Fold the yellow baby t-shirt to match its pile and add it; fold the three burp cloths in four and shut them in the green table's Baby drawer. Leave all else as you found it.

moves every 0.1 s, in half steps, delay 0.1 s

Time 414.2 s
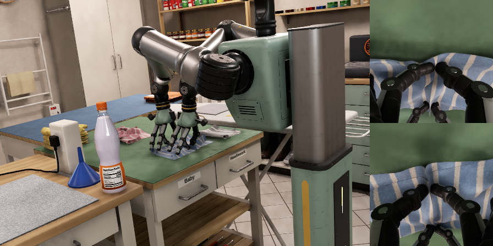C514 R492618631491599506433499426001t500487644i523590638m500506647r477588639e543512674 L471618649508599491566501575000t500514643i523415641m500497643r477411640e468510586

R501482498i500493504r500493504 L501482496i500506503r500502501e493504496
R502472499502500501500i500493504r500493504 L501472496t500493498r500502501e497498497
R503472497i500493504r500494503 L501470496500500500500i500503501m500510496r500502501e501490496
R503474497502500501500 L501474496
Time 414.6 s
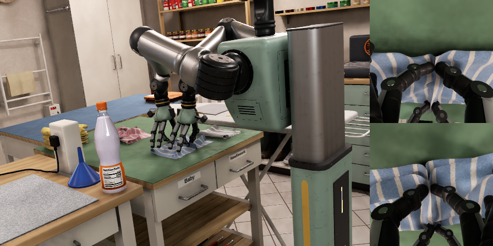C514 R492614632491599507434499425001t500487644i523582643m500505647r477581644e544510674 L471614649508599491566501575000t500514643i523421645m500497644r477415642e467510585

R501480498r500497501 L501480498501502498500t500492497
R501486498 L500486500m500511495r500502501
hold
R501496498 L502498499
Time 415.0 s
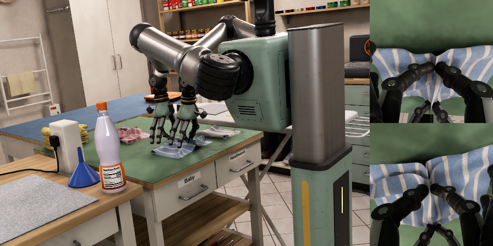C514 R492611631491599507434499425001t500487644i523579645m500505647r477577645e545507673 L470610649509599491567501574000t500514644i523423645m500497644r477418644e467507584

hold
Lr500501500
hold
Lr500501500
Lr500502501
Lr500503501
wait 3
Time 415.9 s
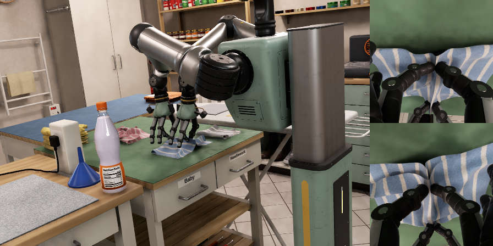C514 R492611631491599507434499425001t500487644i523578645m500506647r477577645e545507673 L471610649509599491567501574000t500514644i523423645m500497644r477423645e467507584

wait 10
R501486498 L501484498
R499470496 L502468499
R500454494502500501500 L502452501502498501500
R502444494 L500440500
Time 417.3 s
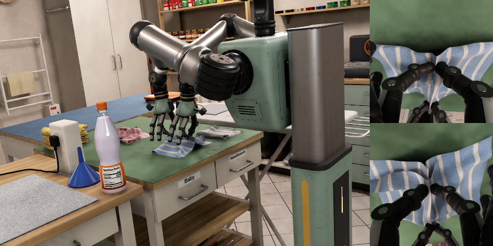C514 R492606631491599507434499425001t500487644i523578645m500506647r477577645e546505673 L471606649509599491567500574000t500514644i523423645m500497644r477423645e467505584

R501436498502496499500 L498436499500496500500
R502436501501492498500e520458489 L496434501500492500500
R501432504500488500500e532440484 L494432500500488500500
R503432511500486500500e537442486 L492432500500484500500
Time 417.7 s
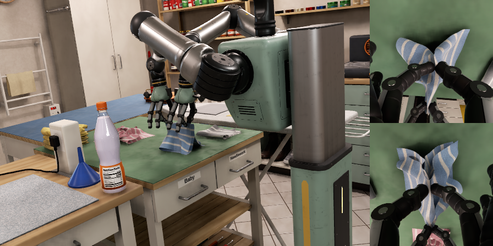C514 R492593631491599508437500422001t500487644i523578645m500506647r477577645e549497671 L470592649509599493563500577000t500514644i523423645m500497644r477423645e469498581

R504444514500484500500e533462495 L492444500500482500500
R502458515500480500500 L492458500500480500500
R503472520501474498500 L489472501500476500500
R501480525501470498500 L489480503500470500500
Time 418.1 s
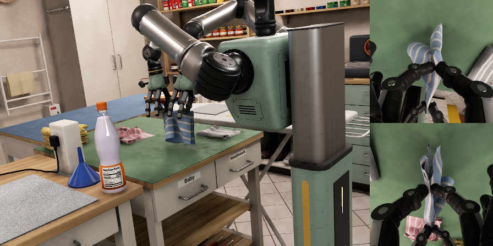C514 R492581636490599506451500413000t500487644i523578645m500505647r477577645e559487671 L468580650510599494549500587000t500514644i523423645m500497644r477423645e471493579

R500484527500468500500 L489484501500468500500
R502484530500468500500 L491486502500468500500
R503486534500468500500 L492486500500468500500
R502488536502468501500 L492488500500468500500
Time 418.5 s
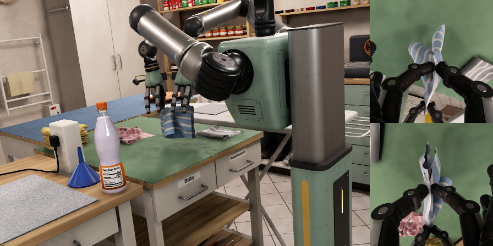C514 R492578643488599503474500403000t500487644i523578645m500505647r477577645e564486674 L465577651512599497526500596000t500514644i523423645m500497644r477423645e469493578

R500488537502468501500 L489490501500466500500
R497490539500468500500e519498506 L489492501500466500500e502500501
R496494536500468500500 L491494502500468500500e502498499
R496494536502466501500e509510511 L496494501500468500500
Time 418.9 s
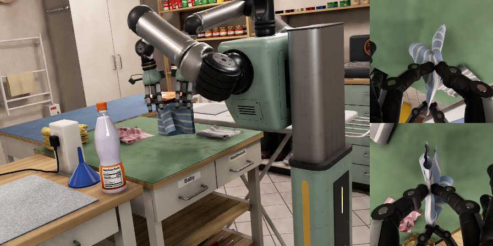C514 R491577650488599500495500400000t500487644i523578645m500505647r477577645e568486675 L463576652512599500504500600000t500514644i523423645m500497644r477423645e468493577

R496496534502468501500 L496496501500468500500
R492498535500468500500 L493498502499468502500
R491498533500468500500 L495498503500468500500e498500499
R491498533502468499500 L498498501500468500500
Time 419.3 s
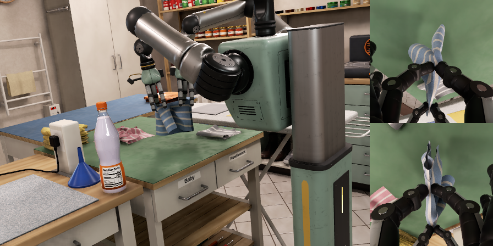C514 R489576660488599497523500403000t500487644i523578645m500505647r477577645e570488677 L462575653512599503476500597000t500514644i523423645m500497644r477423645e467494576

R491498531502468501500 L498498501500468500500
R489498532500468500500 L499500502502468501500
R486500533500466500500 L499500504502466501500
R484500533502466501500 L501500504500468500500e503504505
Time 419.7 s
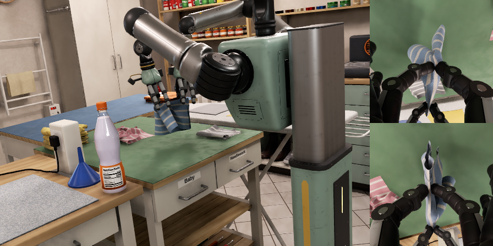C514 R487576666489599494544500410000t500487644i523578645m500505647r477577645e570488677 L461575654511599506456500590000t500514644i523423645m500497644r477423645e465495575

R484500533502468501500 L501500504500468500500
R484500533500468500500 L503500505499468502500e505502506
R483502530500470500500 L503502503500470500500
R484502527502474501500 L503502503500474500500
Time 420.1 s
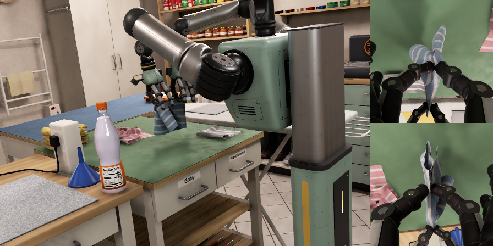C514 R482577675491599491567500426000t500488644i523578645m500505647r477577645e565488675 L461576656509599508433500575000t500514644i523423645m500497644r477423645e465495575

R488500519502480501500 L501502502500480500500
R492500512500486500500 L502500501500484500500
R496500505500492500500
hold
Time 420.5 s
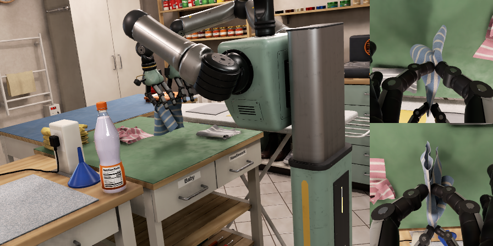C514 R480577678492599490575500434000t500488644i523578645m500505647r477577645e562488674 L461576657508599509425500566000t500514644i523423645m500497644r477423645e464496575

hold
hold
hold
L501500498
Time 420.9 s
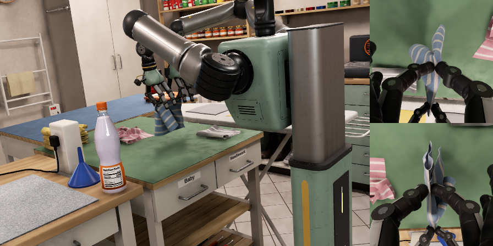C514 R480577678492599491575500434000t500488644i523578645m500505647r477577645e562488674 L462576657508599509425500566000t500514644i523423645m500497644r477423645e464496575

hold
hold
L501498496
hold
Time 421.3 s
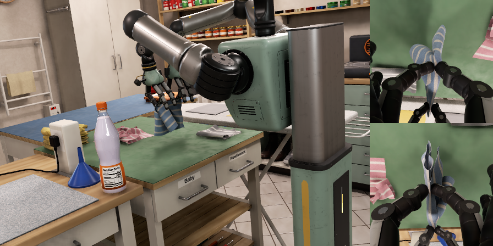C514 R480577678492599491575500434000t500488644i523578645m500505647r477577645e562488674 L461576657508599509425500566000t500514644i523423645m500497644r477423645e464497575

hold
R504498501500492500500e495508503 L510498495502492501500
R507496504502484501500e494510505 L519498493502482501500e497496495
R510498507502476499500e493510504 L529498492500476500500e502490492
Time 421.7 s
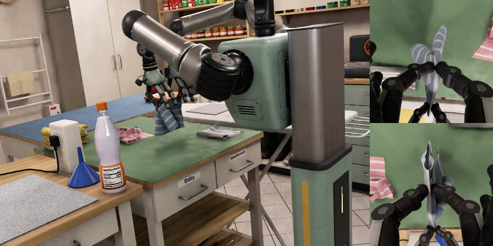C514 R481577679492599490578500437000t500488644i523578645m500505647r477577645e562489674 L463576657508599510422500563000t500514644i523423645m500497644r477423645e464497575

R512498508502470499500 L536498492500470500500
R512498508502468499500 L540500491502468499500
R511496505502468499500e492502498 L540500491502466499500
R509498505502468499500e491508502 L538498492502466501500
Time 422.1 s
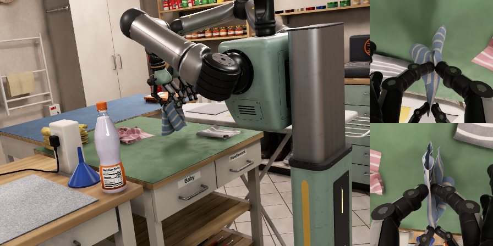C514 R483577681495599491591501459000t500488644i523578645m500505647r477577645e562489674 L471576656505599513409499541000t500514644i523423645m500497644r477423645e462496572

R509498505500466500500 L540498493502468501500e506496502
R512500503501468498500 L540500493501468498500e510490501
R510498503502468499500 L542498493501466498500e509494505
R506496500502466501500e489500495 L542498493502468499500e506500508
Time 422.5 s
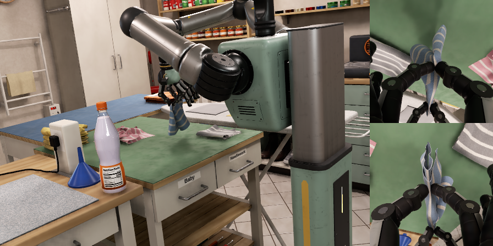C514 R485577682498599490598500480000t500488644i523578645m500505647r477577645e561489674 L479576655502599514402499519000t500514644i523423645m500497644r477423645e463494572

R505498497502466501500e490506499 L538500492502468501500
R505498497502468499500 L539500495500466500500e513496512
R505498497502468499500 L540500497500466500500e520488510
R506498493502468501500 L543500496502468501500e521492514
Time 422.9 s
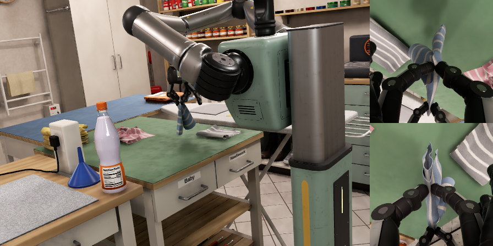C514 R486577683501600491600500506000t500488644i523578645m500505647r477577645e560488673 L487576655498599515400499494000t500514644i523423645m500497644r477423645e465493573

R507500490502468501500 L542500498502468501500e520500518
R510502488502468501500e498504501 L546502501502468501500e527496520
R510504486502466501500e500512508 L546504501502466501500e536490521
R510506486502468501500 L545504503502466501500e533494522
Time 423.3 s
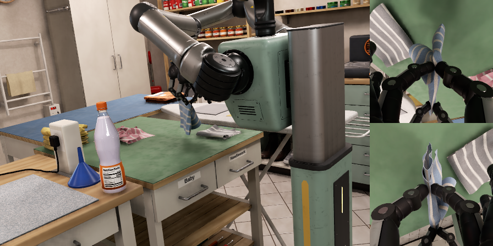C514 R487577681502600493595500530000t500488644i523578645m500505647r477577645e560487672 L497577655494599516405499470000t500514644i523423645m500497644r477423645e470491577

R511506484502468501500 L545506503502468501500e530502525
R511506482502466501500 L542506500502468501500e531498523
R512508481502466501500 L537508496502468501500e534492518
R512508479502468501500e505506506 L534510491502466501500e529496517
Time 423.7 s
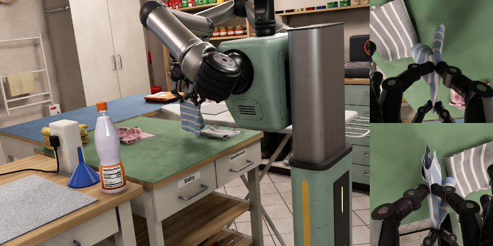C514 R490580678503600495583500556000t500488644i523578645m500505647r477577645e562486672 L507579656489598515417499444000t500514644i523423645m500497644r477423645e480489583

R511510478502470501500e503514511 L529512486502468499500
R506516471502472499500e494510505 L523514479502474499500
R500522463503478497500 L515520471503480497500
R489522457505486497500 L500522465504488495500
